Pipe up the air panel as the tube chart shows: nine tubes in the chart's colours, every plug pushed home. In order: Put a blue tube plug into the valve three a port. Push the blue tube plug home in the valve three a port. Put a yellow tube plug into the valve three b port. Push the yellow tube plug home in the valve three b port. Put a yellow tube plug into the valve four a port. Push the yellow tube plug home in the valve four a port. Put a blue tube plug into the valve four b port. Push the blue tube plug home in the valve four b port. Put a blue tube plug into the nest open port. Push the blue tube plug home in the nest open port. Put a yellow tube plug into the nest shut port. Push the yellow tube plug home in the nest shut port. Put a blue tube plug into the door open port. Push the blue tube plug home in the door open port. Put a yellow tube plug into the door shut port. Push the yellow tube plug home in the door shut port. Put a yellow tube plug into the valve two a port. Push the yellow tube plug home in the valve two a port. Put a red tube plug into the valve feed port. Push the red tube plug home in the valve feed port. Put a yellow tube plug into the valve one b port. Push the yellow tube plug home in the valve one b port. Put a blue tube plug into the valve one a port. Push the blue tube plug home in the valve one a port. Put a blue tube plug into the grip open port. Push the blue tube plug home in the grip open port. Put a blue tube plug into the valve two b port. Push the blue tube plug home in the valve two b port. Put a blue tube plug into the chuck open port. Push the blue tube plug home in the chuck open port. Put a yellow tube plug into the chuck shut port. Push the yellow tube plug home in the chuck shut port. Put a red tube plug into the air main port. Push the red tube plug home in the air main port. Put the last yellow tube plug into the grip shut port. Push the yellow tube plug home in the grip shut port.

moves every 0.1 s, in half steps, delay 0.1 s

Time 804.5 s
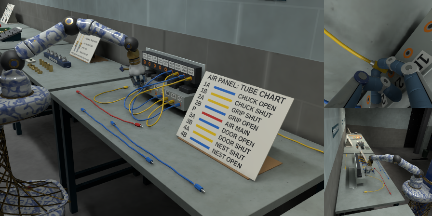C522 R474638674517598513579479557017t500528601i511501644m489501643e386557680

hold
R502496499
R502492499
R502492499
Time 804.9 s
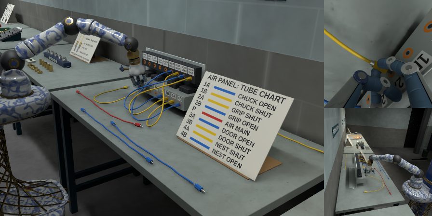C522 R474637674517598513579479557017t500528601i511501644m489501643e386557680

R503492501
R503494501
R503494503
R503496503
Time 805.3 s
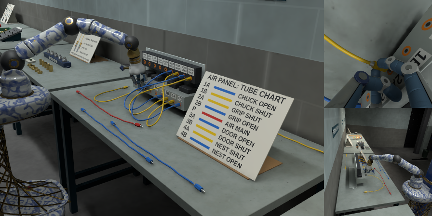C522 R475636674517598513579479557017t500528601i511501643m490501643e386557679

R506498504
R506500506
R506500506
R509498507
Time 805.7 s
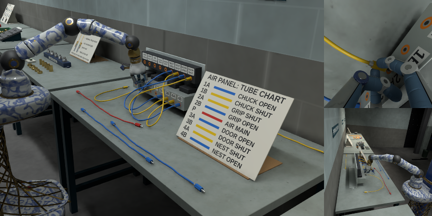C522 R475636674517598512579479557017t500528601i511499643m490499643e387558679

R509498507501498497500
R503500503507500489500
R497500499512500481500
R495500498516500478500
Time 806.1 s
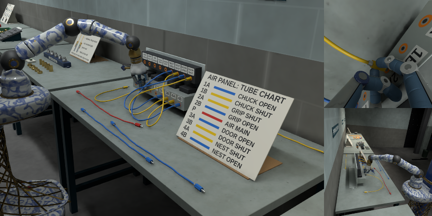C522 R476636675521597515578474557017t500528601i511498643m490499643e385555679

R494500496516500478500e476460491
R495498498510502486500
hold
hold
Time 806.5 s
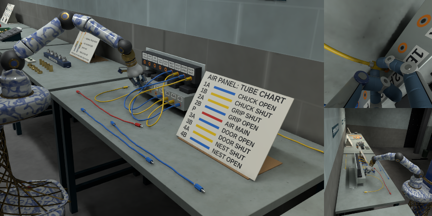C522 R476636675532592523574460554017t500528601i511499643m490499643e382550678

hold
hold
Rt500501501i509505499m491505499
hold
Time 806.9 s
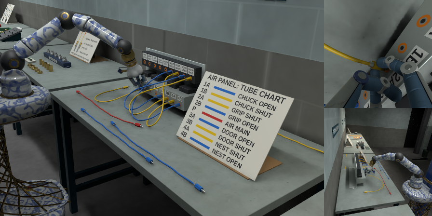C522 R476636675532592523575460553017t500528601i511499643m489499643e382550678

Rt500500499i509505499m491505499
Ri509507501m491507501
Ri501505503m498505503
Ri498504504m502504504
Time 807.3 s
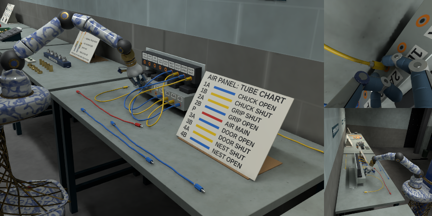C522 R476636675533592523574460553032t500528601i521506642m479506642e382550678

Ri496502503m504502503
Rt500500501i496501502m504501502
Rt500500502
hold
